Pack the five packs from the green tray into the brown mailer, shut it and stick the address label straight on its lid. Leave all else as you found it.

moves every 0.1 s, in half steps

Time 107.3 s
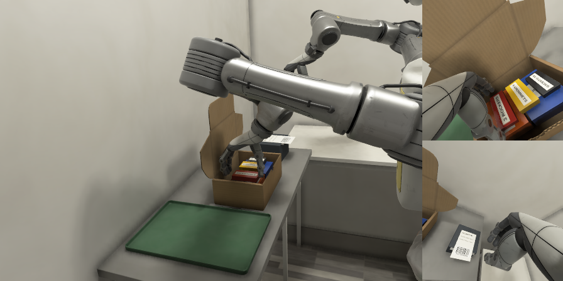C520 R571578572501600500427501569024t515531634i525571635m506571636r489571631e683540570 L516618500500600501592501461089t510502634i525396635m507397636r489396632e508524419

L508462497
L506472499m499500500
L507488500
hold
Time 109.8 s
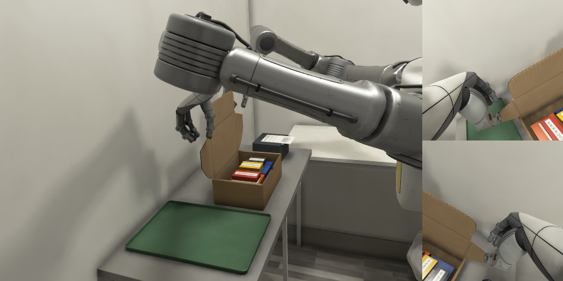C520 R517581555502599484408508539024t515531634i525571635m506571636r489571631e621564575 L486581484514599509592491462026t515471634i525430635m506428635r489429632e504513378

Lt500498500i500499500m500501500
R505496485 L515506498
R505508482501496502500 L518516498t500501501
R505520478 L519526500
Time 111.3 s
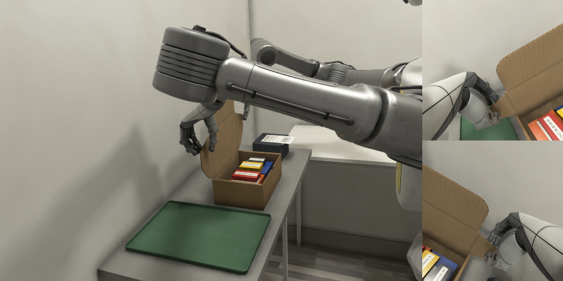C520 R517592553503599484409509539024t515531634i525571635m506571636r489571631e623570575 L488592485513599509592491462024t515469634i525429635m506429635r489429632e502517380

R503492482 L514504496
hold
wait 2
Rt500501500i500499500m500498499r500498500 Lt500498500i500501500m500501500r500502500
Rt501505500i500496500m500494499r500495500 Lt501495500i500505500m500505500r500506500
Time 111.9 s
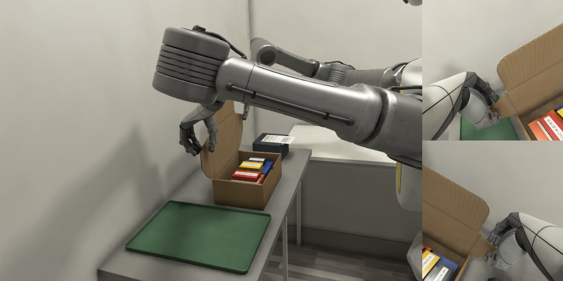C520 R517592553503599484409509539023t515531634i525570635m506570635r489571631e623569575 L487592485513599509592491462023t515469634i525429635m506429635r489429632e502518380

Rm500495500r500495500 Lt501495500
Ri500496500m500496500r500495500 Lt501495500i500505500m500505500r500506500
Rt501503500i500496500m500496500r500495500 Lt501496500i500505500m500505500r500506500
Rt500503500i500496500m500495500r500495500 Lt501496500i500505500m500505500r500506500
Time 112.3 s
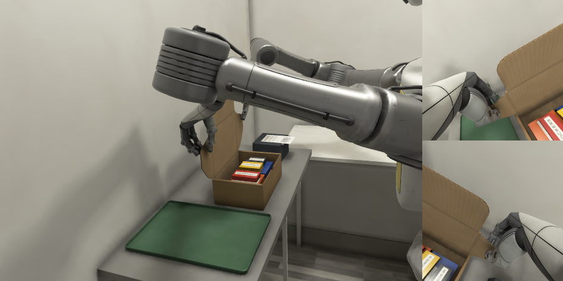C520 R517592553503599484409509539013t516536634i525566635m506564635r489565631e623569575 L487592485513599509592491462011t516463634i525435635m506436635r489437632e502518380

Rt501503500i500496500m500495500r500495500 Lt501496500i500505500m500505500r500506500
Rt501503500i500496500m500495500r500495500 Lt501496500i500505500m500505500r500506500
Rt501503500i500496500m500495500r500495500 Lt501496500i500505500m500505500
Rt501503500i500495500m500495500r500495500 Lt500499500m500502500r500501499
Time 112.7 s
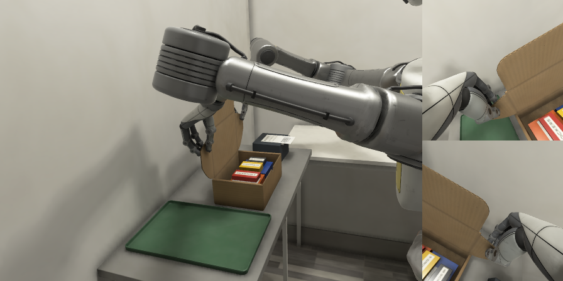C520 R517592553503599484409509539004t517540634i525561635m506558635r489558632e623569575 L487592485513599509592491462002t517460635i525442636m506442635r489443632e502517380

Rt501503500i500495500m500500499 Lt501490497i499505498m500502499r500503499
Rt499500500i500498500m500499499 Lt502479491i498509495m500504497r500504498
Rt501510497i499496498m500497499r500498499 Lt503472487i497513493m500506496
Rt502521492i498491495m500493497r500496498 Lt503473488r500505498
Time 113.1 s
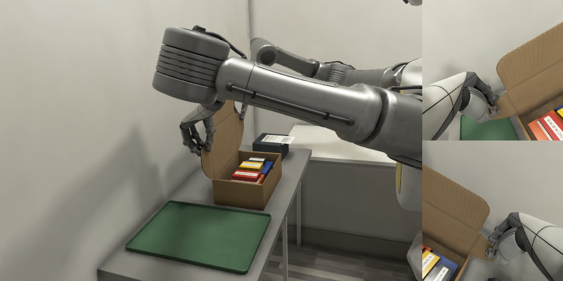C520 R517591553503599484408509539001t517540634i525558636m506557635r489556632e623569575 L487592485513599509592491462000t517458634i525443635m506443635r489443632e502518380

Rt503527488i497486493m499491496r500495498 Lt503474488i497514494m499507496
R507494484t503526489r500496498 Lt503474488m499507497
Rt503526488m499491496 Lt503474488
Rt502525489 Lt502474489
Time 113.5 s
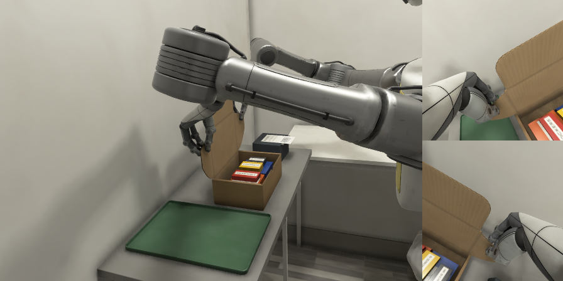C520 R517592553503599484408509539000t517543634i524557635m506556635r489554631e623569575 L487592485513599509592491462000t517457634i525443635m506443634r489444631e502518380

Rt502525489 Lt502474489
R505494485501498502500t502525489 L518502496499502498500t502474489
R508494483501508502500t502525489 L520502494498492497500t502474488
R512494481500520500500t502526488 L523502495498478497500t502474488
R516494480499532498500t502525488 L527502495498466497500t502474488e494522565
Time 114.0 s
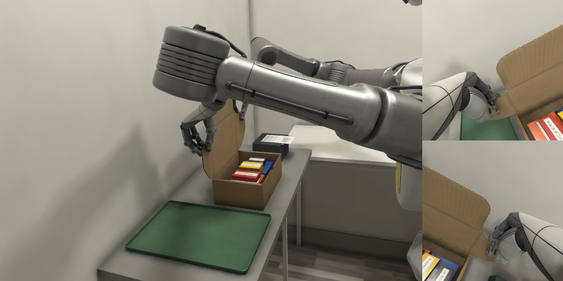C520 R517592553502599483412510547000t517543634i524557635m506556635r489555631e623569575 L488592485514598510595490469000t517457634i525443635m506443635r489444632e503517382

R518496479498540497500t502525488r500497499 L531502493497460495500t502474488r500505498e495522571
R517496478496544498500t502525488 L532502494499456494500t502474488e496524573
R516496476496544498500t502526489 L530502495499454494500t502474488i497513494
R515496474496544498500t502526489i498488495 L529502498499456494500t502473488
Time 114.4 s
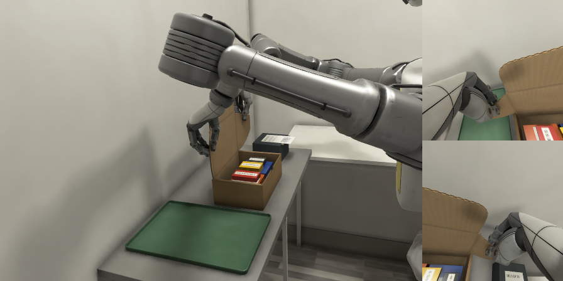C520 R520592551498598481432513572000t517542634i524556634m506556635r489555631e620567575 L491592484513598515599487501000t517457634i525444635m506443635r489443632e505513389

R515496474496542498500t502526489 L529502501499456494500t502473488
R514498473495542496500t502526488e437488478 L529502501500456493500t502473488
R511498472495544496500t502526488m500491495e441468481 L529504501500456493500t502473488
R511498472493544497500t501526488e438464477 L527504502502456492500t502473488
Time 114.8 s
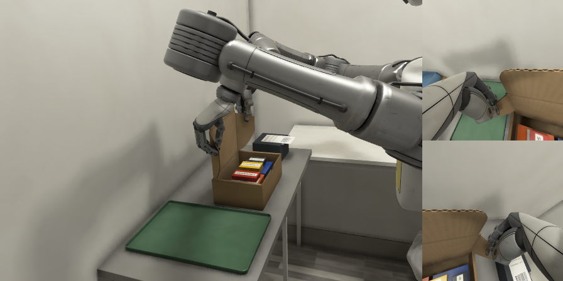C520 R522592548494598479460517590000t517542634i525556635m506556635r489555631e616561574 L495592485511598519593483534000t517457634i525444635m506443635r489444632e506512397

R510500470489542497500t501526488e441472478 L528504504503456489500t502473488
R507500470489540497500t501526489e442476475 L528504504504456488500t502473488e490546549
R507500470489540497500t501526489e442476475 L527504505505458490500t502473488e490548556
R509500469488542500500t501527488i497489495e442480475 L527504505506458491500t502473488e491552553
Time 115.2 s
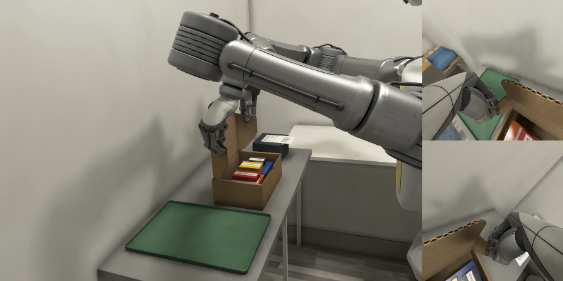C520 R523592546489596476487523596000t517542634i525556635m507556635r489555631e612551572 L497592486510596525578476558000t517458634i525444635m506443635r489444632e507513402

R506500468488542500500t501527488e444482474 L525506506506458491500t502473488e491552550
R506502468488540500500t501527488e442482472 L526506507506458491500t502473488i497512495
R505502466488540503500t501527488e445484473 L526506507509458492500t501473488
R509504466491538508500t501527488e456488478 L528508504511460498500t501472488
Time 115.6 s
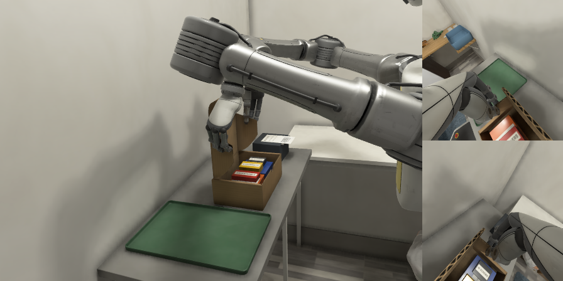C520 R523592542480594473519531593000t517541634i523556634m507556635r489554631e610543570 L500592489506594533554469579000t517458634i525444635m506443635r489444632e507515406

R516508466495534515500t501527488e463498483 L533510500513464506500t501472488
R529514468503522527500t501527488e486518497 L539516494517476520500t501472487m500506497
R540522470511508536500t501528488i499490496 L545524486519490533500t501471487i498511495
R545530474516500540500t501528488 L548530482518498540500t501471487
